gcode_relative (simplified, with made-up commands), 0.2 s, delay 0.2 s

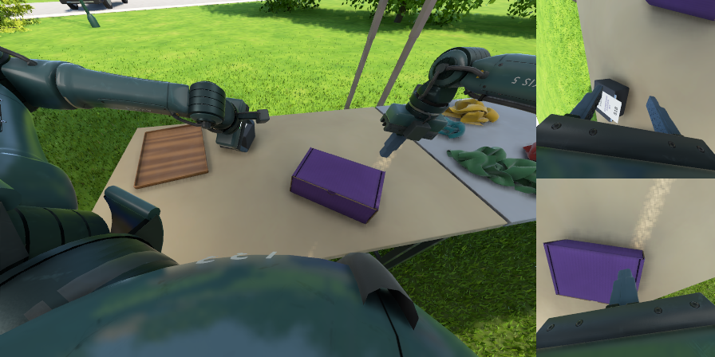R 578 -90 152, 1 12 -99, 28 -95 -11, 0. L 472 286 156, 65 7 -76, -75 -11 -65, 75. Base. Head 26 49. Camera 100 34 470, 59 29 -75, 44 -90 0

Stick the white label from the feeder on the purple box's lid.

T1 G91 G1 X-8.6 Y-7.7 Z5.1 A-2.9 B-0.1 C4.5 S1.4
T2 G91 G1 X-4.3 Y44.7 Z-3.1 A1.6 B-4.6 C1.5 S68.9
